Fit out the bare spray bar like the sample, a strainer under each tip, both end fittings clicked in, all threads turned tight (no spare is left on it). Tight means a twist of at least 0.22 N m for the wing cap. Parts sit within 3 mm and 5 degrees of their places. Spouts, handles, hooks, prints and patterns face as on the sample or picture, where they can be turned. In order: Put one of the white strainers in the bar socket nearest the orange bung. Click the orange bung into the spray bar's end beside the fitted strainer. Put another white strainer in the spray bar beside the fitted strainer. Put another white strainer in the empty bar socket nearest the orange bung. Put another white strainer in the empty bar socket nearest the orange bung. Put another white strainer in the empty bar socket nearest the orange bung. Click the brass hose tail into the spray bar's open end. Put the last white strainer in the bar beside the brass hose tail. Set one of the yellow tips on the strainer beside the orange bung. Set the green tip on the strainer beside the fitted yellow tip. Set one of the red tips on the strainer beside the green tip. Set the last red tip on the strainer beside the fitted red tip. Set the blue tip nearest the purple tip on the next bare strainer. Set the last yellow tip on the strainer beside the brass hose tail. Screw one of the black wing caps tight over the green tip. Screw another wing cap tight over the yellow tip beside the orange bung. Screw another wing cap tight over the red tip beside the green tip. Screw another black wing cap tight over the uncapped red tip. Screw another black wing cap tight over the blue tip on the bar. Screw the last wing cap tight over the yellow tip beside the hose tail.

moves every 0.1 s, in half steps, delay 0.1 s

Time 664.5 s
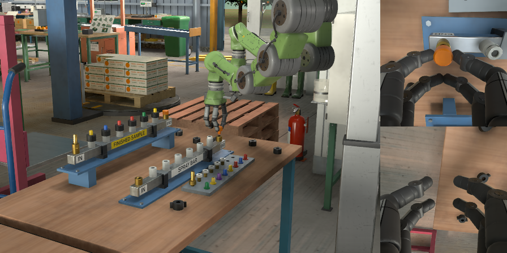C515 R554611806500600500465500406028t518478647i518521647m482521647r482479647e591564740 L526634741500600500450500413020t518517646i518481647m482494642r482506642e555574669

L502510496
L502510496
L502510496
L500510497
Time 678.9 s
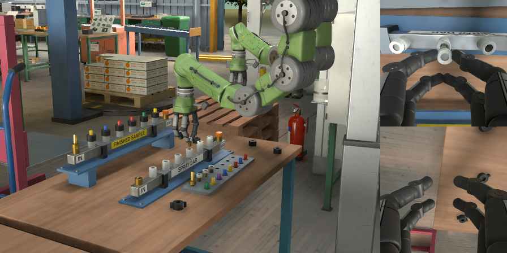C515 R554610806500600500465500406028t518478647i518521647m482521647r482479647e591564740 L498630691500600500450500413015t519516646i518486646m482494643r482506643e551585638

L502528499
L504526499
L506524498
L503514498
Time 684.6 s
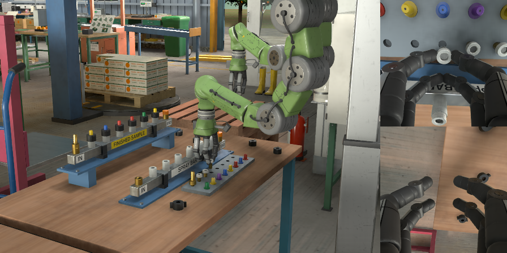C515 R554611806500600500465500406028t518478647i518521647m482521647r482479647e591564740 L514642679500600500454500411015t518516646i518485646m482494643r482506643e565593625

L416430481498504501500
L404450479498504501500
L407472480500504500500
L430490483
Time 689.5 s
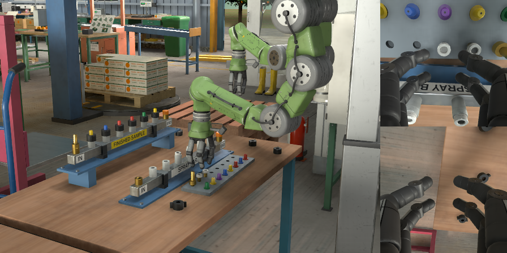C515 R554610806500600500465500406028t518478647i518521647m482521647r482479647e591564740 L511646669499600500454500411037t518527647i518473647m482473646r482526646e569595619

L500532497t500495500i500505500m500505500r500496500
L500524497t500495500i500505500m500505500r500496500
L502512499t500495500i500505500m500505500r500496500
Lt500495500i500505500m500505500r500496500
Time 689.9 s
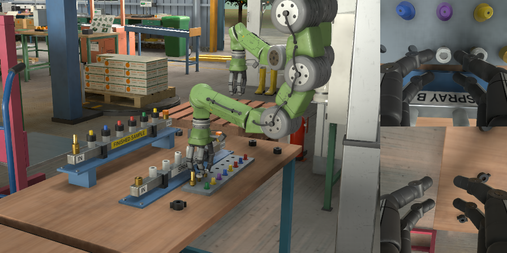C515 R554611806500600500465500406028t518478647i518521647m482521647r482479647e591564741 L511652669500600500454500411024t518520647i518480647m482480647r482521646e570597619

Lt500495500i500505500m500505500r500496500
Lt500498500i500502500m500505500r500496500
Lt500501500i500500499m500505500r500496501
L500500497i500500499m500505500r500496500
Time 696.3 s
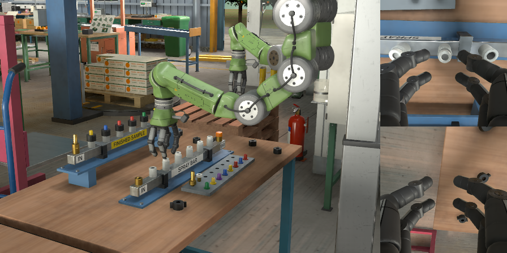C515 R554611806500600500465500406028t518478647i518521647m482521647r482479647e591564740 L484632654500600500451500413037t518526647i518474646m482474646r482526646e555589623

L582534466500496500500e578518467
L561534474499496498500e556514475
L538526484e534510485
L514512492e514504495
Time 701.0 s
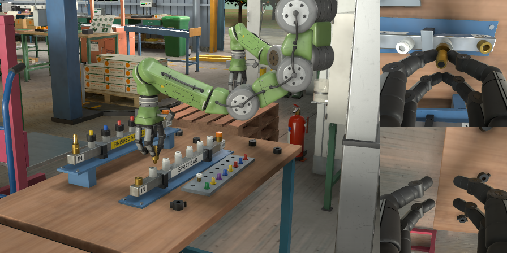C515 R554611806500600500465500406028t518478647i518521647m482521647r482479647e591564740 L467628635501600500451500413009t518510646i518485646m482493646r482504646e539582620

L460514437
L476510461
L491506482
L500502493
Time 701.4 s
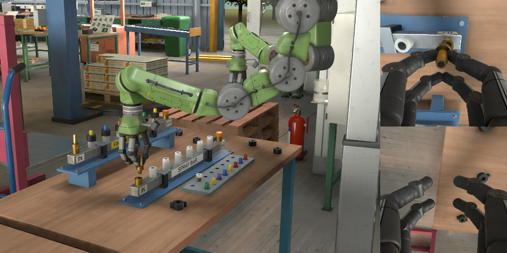C515 R554610806500600500465500406028t518478647i518521647m482521647r482479647e591564740 L459630624501600501450501413009t518510646i518485646m482493646r482504646e534581617

hold
hold
L502502499
L500506497
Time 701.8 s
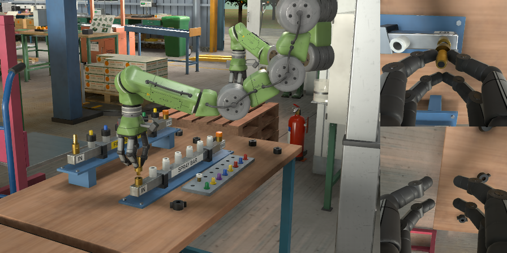C515 R554610806500600500465500406028t518478647i518521647m482521647r482479647e591564740 L458631623500600500450500413009t518510646i518485646m482493646r482504646e534582616

L500510497
L502510496
L503510498
L502510499
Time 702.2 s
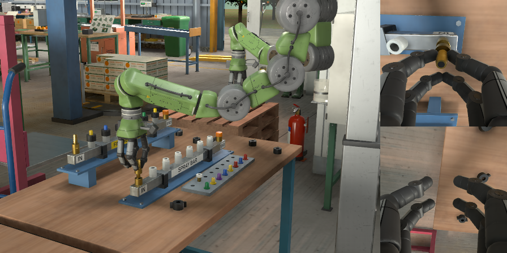C515 R554610806500600500465500406028t518478647i518521647m482521647r482479647e591564740 L458633623500600500450500413009t518510646i518485646m482493646r482504646e534582616

L502510499
L500510497
L500508497
hold
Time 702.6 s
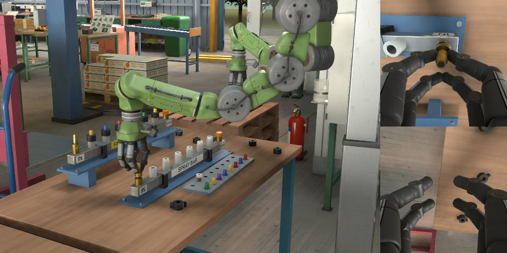C515 R554610806500600500465500406028t518478647i518521647m482521647r482479647e591564740 L458635623500600500450500413009t518510646i518485646m482493646r482504646e535583616

hold
hold
L503504498t500489495i500519491m500518491r500481490
L503510498i500520491
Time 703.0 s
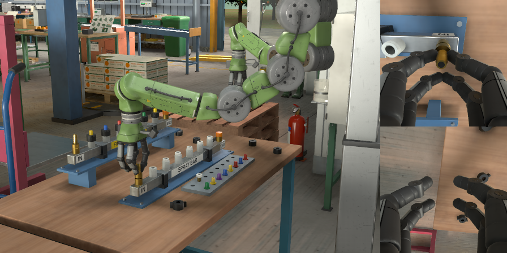C515 R554611806500600500465500406028t518478647i518521647m482521647r482479647e591564740 L458636623500600500450500413009t518510646i518485646m482493646r482504646e534583616

L503514498
L503518498
L503522498
L505528496
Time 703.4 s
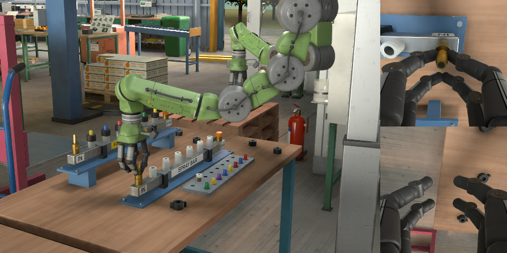C515 R554610806500600500465500406028t518478647i518521647m482521647r482479647e591564740 L458636623500600500450500413009t518510645i518485646m482493646r482504646e534583616

L505532496t500488495i500519492
L505532496
L505534496
hold
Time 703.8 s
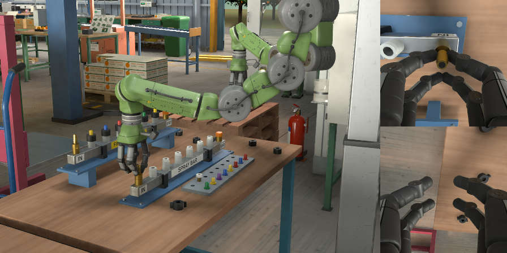C515 R555611806500600500465500406028t518478647i518521647m482521647r482479647e591564741 L458637623500600500450500413009t518510645i518484645m482493646r482504646e534583616

hold
L505520496t500491496i500517494m500515492r500485491
L503508498t500501499i500506498m500501497r500500497
L503502498t500513501i500494501m500486500r500517500
L503496498t500517502i500489502m500480501r500522501
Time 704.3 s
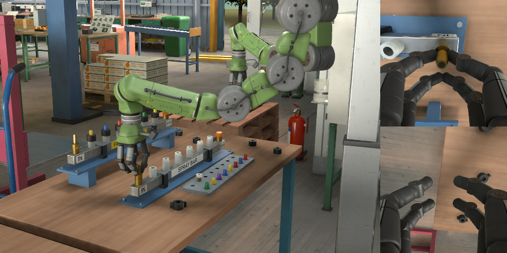C515 R554611806500600500465500406028t518478647i518521647m482521647r482479647e591564741 L458637623501600500450501413013t518513645i518484645m482491644r482507645e534583616

L503492498t500515502i500487502r500520502
L503490498t500507501m500490501r500511501
L503478500i500497500
L506466505
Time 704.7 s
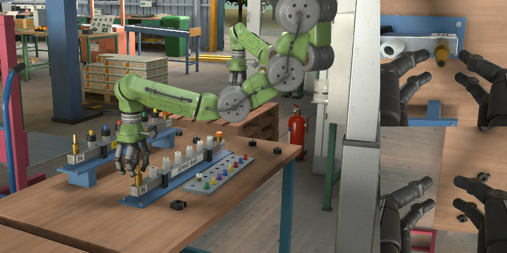C515 R554610806500600500465500406028t518478647i518521647m482521647r482479647e591564740 L458635622500600500450500413039t518527647i518472647m482474646r482526647e535583616

L522454529i500501500
L542452556
L561474584500498500500
L576500601t500499500
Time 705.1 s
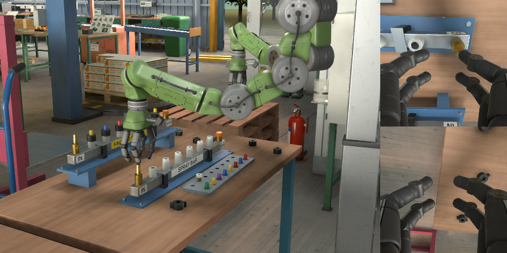C515 R554610806500600500465500406028t518478647i518521647m482521647r482479647e591564740 L464626630499600500451500413039t518527647i518473647m482473646r482526647e537582618

L587516602500498500500
L594522592502498499500
L610530570500496497500
L618540547
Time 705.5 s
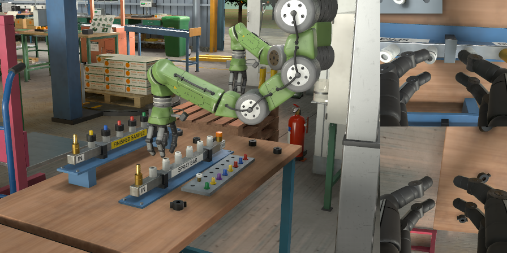C515 R554611806500600500465500406028t518478647i518521647m482521647r482479647e591564740 L482630651499600500452499412038t518527647i518473647m482473646r482527647e550587623

L608558531502498499500
L588570521
L560560513
L533540508
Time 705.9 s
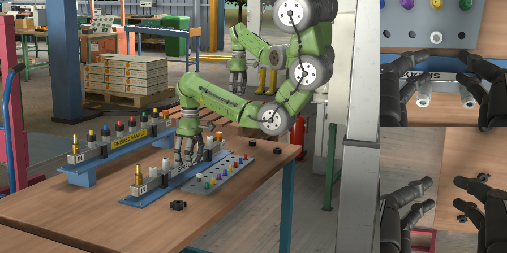C515 R554610806500600500465500406028t518478647i518521647m482521647r482479647e591564741 L504643658499600500454499411037t518527647i518473647m482473646r482527647e569595618

L515520504
hold
hold
hold
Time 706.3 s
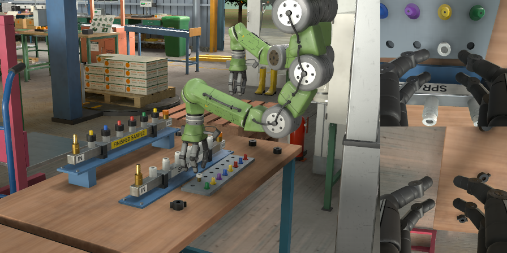C515 R554611806500600500465500406028t518478647i518521647m482521647r482479647e591564741 L506646659500600500453500411037t518527647i518473647m482473646r482527647e570595617

L500516497t500495500i500505500m500505500r500495500
L500532497
L500532497t500495500i500505500r500495500
L502524499t500495500i500505500m500505500r500495500
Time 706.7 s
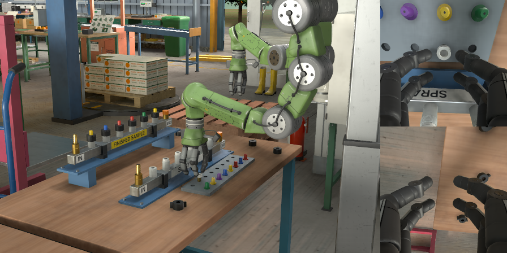C515 R554610806500600500465500406028t518478647i518521647m482521647r482479647e591564740 L506650658500600500454500411029t518522647i518477647m482477646r482523647e570596617

Lt500495500i500505500m500504500r500495500
L502504499t500495500i500505500m500504500r500495500
Lt500495500i500505500m500505500r500495500
Lt500497500i500502500r500495500
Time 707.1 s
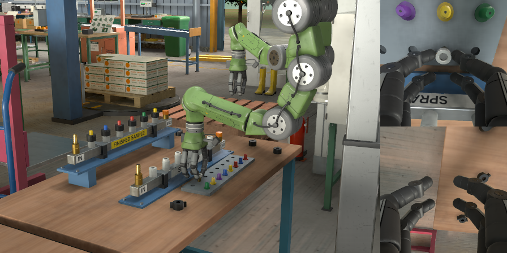C515 R554611806500600500465500406028t518478647i518521647m482521647r482479647e591564740 L506652659500600500453500411019t518517647i518482647m482482646r482517647e571597617

Lt500500499i500500499m500505500r500495500
Lt500500499i500500499m500505500r500495500
Lm500505500
Lt500496499i500505499m500503499r500497498
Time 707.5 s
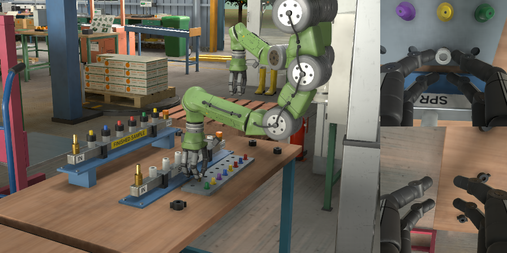C515 R554611806500600500465500406028t518478647i518521647m482521647r482479647e591564741 L506652659500600500453500411019t518517647i518481646m482487646r482511647e571597617

L500498497t500493498i500510497m500506497r500493496
Lt500494498i500508497m500504497r500495497
Li500508498r500496499
hold
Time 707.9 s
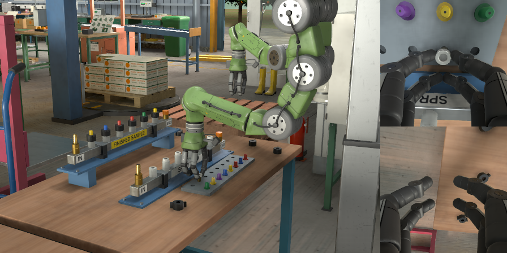C515 R554611806500600500465500406028t518478647i518521647m482521647r482479647e591564740 L506652659500600500453500411016t518515646i518483646m482492644r482506644e571597617

Lt500494498i500508498m500502500
Li500509497r500498499
Lm500503499r500497499
Lt500493498i500510497
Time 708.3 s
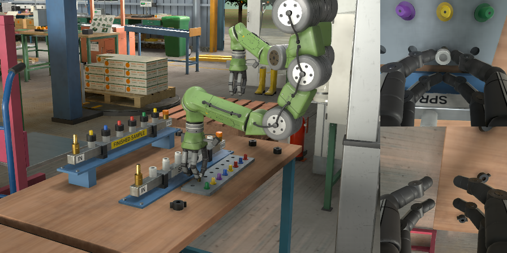C515 R554611806500600500465500406028t518478647i518521647m482521647r482479647e591564740 L506652659500600500453500411016t518515646i518483646m482492645r482506644e571597617

Lm500504499
Li500510496m500504498r500496498
Lt500493497i500511496
hold
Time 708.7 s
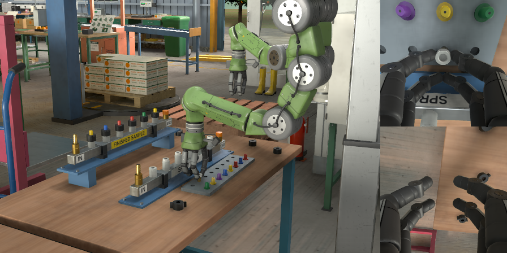C515 R554611806500600500465500406028t518478647i518521647m482521647r482479647e591564740 L506652659500600500453500411016t518515647i518483646m482493644r482506644e571597617

Lt500492497m500504498r500496498
Li500511496
Li500512496m500505498r500495498
L502494499
L500486497t500491497m500506498
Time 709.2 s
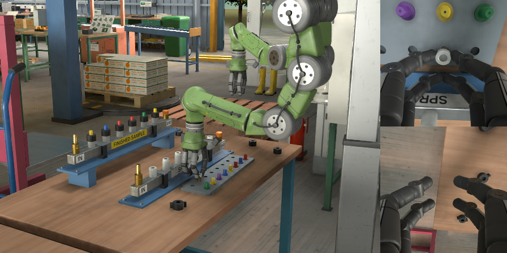C515 R554611806500600500465500406028t518478647i518521647m482521647r482479647e591564740 L506652659500600500453500411016t518515646i518483646m482493644r482505644e571597617

L499476496i500513495r500494497
L494466495m500506497
L477448492t500491496i500514495
L455428486m500507497r500493497
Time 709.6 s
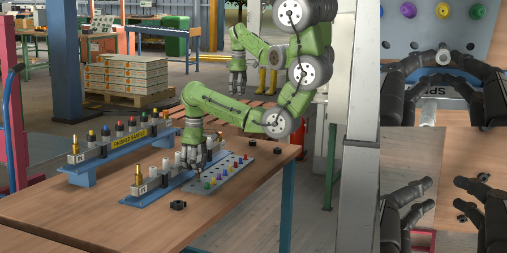C515 R554611806500600500465500406028t518478647i518521647m482521647r482479647e591564740 L505646658500600500453500412015t518515647i518483646m482493644r482505644e570596617

L433418480500502500500t500490496i500515495m500508497
L416422475t500489496i500516494m500509496r500492496
L400442470500502500500r500491496
L394464462500504500500
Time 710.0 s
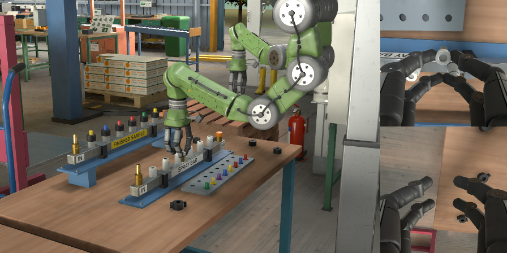C515 R554611806500600500465500406028t518478647i518521647m482521647r482479647e591564741 L489631654500600500453500412015t518515646i518483646m482493644r482505644e559590622

Re500502500 L406488445e430468503
L428504434498502501500e450482493
L452510443e467494490
L472508463500502503500e478500494
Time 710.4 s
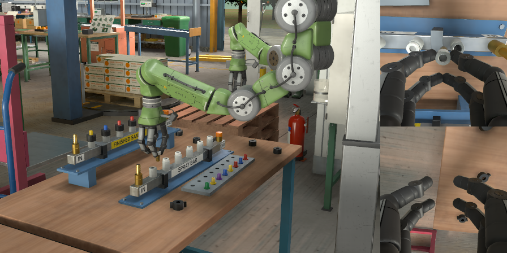C515 R554611806500600500465500406028t518478647i518521647m482521647r482479647e591565741 L470629642501600500451501413015t518514647i518483646m482493644r482505644e542584622

L488502481e492500496
Le497500500
L502500499
hold
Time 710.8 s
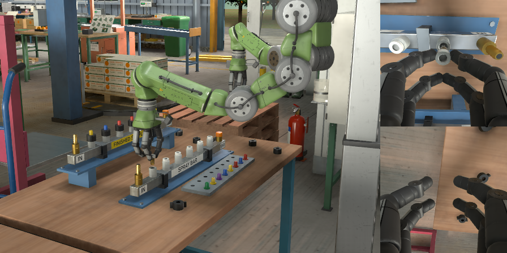C515 R554610806500600500465500406028t518478647i518521647m482521647r482479647e591565741 L468629640500600500450500413015t518514647i518483646m482493644r482505644e542584622

L502502499
L502508499
L500518497
L500526497
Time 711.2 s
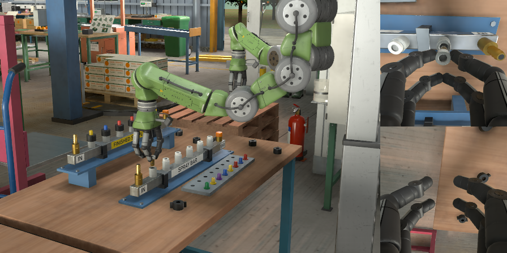C515 R554611806500600500465500406028t518478647i518521647m482521647r482479647e591565741 L468631640500600500450500413015t518514647i518483646m482493644r482505644e542584622

L502530496
L503528498
L503524498
L503514498
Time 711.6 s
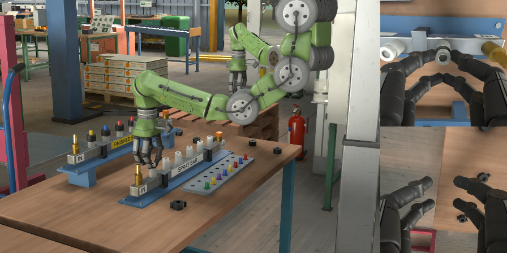C515 R554611806500600500465500406028t518478647i518521647m482521647r482479647e591565741 L468637640500600500450500413015t518514647i518483646m482493644r482505644e542586621

hold
hold
hold
Lt500494498i500508497m500505498r500495498
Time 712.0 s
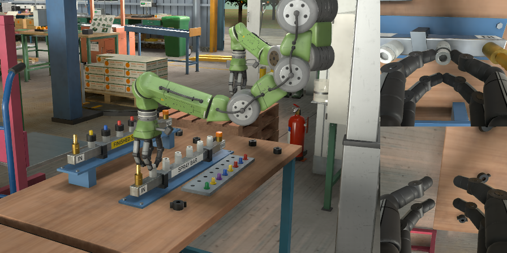C515 R554611806500600500465500406028t518478647i518521647m482521647r482479647e591565741 L468638640499600500450500413015t518514647i518483646m482493644r482505644e543587621

L503502498t499500500i500501500m500501500r500499500
Lt500501500i500499500m500499500r500501500
Lt500502500i500499500m500498500r500502500
L502500499t500502500i500498500m500498500r500502500
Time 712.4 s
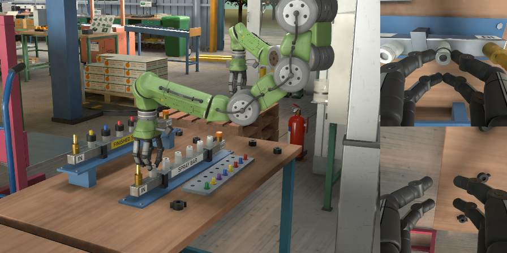C515 R554611806500600500465500406028t518478647i518521647m482521647r482479647e591565741 L468638640500600500450500413019t518517647i518482646m482492644r482507644e543587621

Lt500502500i500497500m500497500r500503500
Lt500508500i500491500m500488501r500513501
Lt500511500i500490500m500485502r500517502
Lt500507500i500494500m500486502r500515502
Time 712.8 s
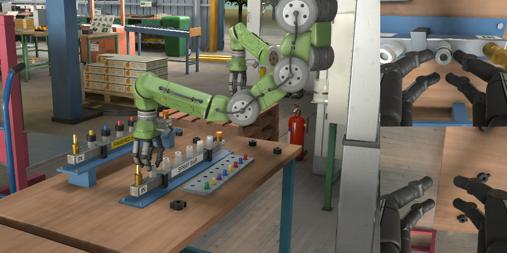C515 R554611806500600500465500406028t518478647i518521647m482521647r482479647e591565741 L468638640500600500450500413030t518522647i518476647m482485645r482514645e543587621

Li500499500r500509501
Lt500496500i500503500m500500501r500501501
L500488497t500495500i500505500m500502500
L502476499t500498499i500503499m500503499r500497499
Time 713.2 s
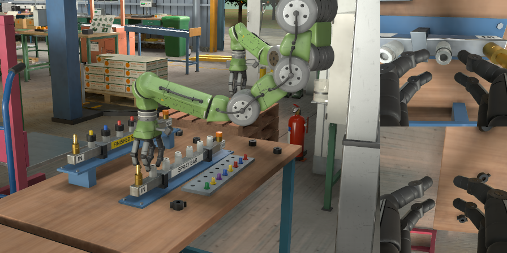C515 R554611806500600500465500406028t518478647i518521647m482521647r482479647e591565741 L468637640500600500450500413033t518524647i518475647m482476647r482524647e543587621

L507470502t500494498i500509498m500509497r500490497
L514470512t500499500i500502500m500501500r500499500
L536480538i500500501r500502501
L561492562t500502501
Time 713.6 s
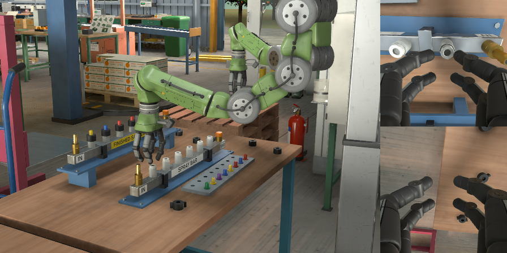C515 R554610806500600500465500406028t518478647i518521647m482521647r482479647e591565741 L470632642499600500450500413026t518521646i518479646m482481646r482519646e543585622

L585500574499498498500
L599502576m500499500
L607508570502498499500
L611512565
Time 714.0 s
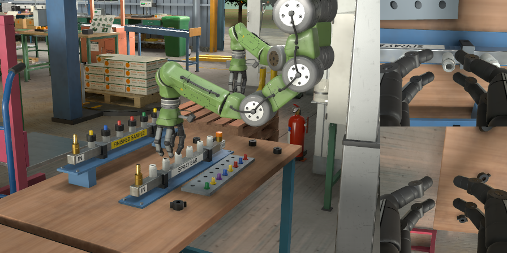C515 R554611806500600500465500406028t518478647i518521647m482521647r482479647e591565741 L488632657499600499451499413028t518522647i518478647m482478646r482522647e554588624

L611522562502498499500
L606532561
L606540561502498499500
L604542559
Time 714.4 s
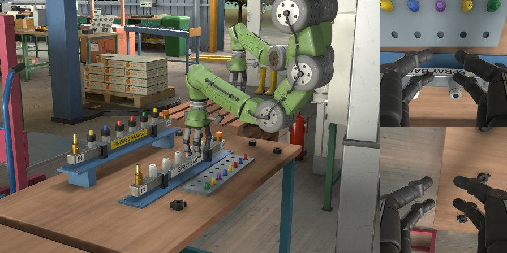C515 R554610806500600500465500406028t518478647i518521647m482521647r482479647e591565741 L511637671499600499452499412028t518522647i518478647m482478646r482522647e566592622

L599540556502498499500
L587536550
L565526536503498498500
L540516523
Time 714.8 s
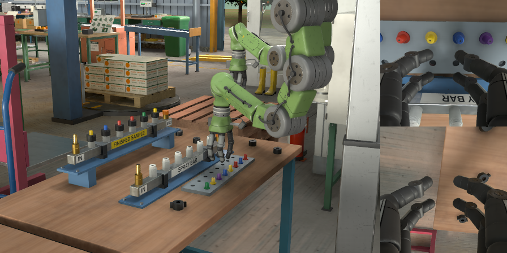C515 R554611806500600500465500406028t518478647i518521647m482521647r482479647e591565741 L532646683499600499453499412028t518522647i518478647m482478646r482522647e573596619

L518508511
hold
hold
L500500497500500500500
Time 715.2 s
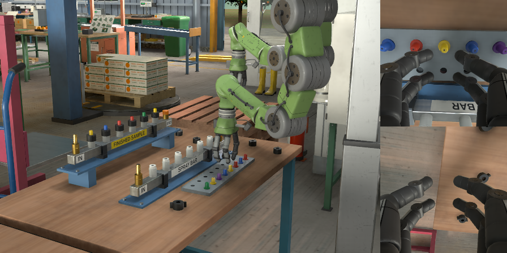C515 R554611806500600500465500406028t518478647i518521647m482521647r482479647e591565741 L534647685500600500454500411028t518522647i518478647m482478646r482522647e573597619

hold
L503502498t500497500i500503500m500502500r500497500
L502514499t500495500i500505500m500504500r500495500
L500528497t500495500i500505500m500504500r500495500
L500534497t500495500i500505500m500504500r500495500
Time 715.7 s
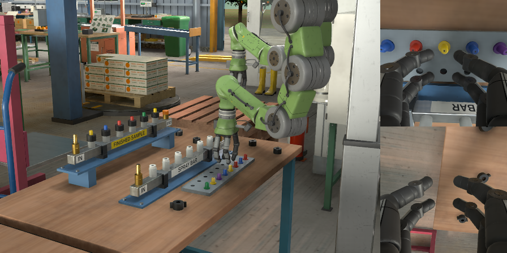C515 R554611806500600500465500406028t518478647i518521647m482521647r482479647e591565741 L534648685500600500454500411024t518520647i518480647m482479646r482520647e573597619

L500528497t500495500i500505500m500504500r500495500
L500516497t500495500i500505500m500504500r500495500
Lt500495500i500505500m500504500r500495500
Lt500495500i500505500m500505500r500495500
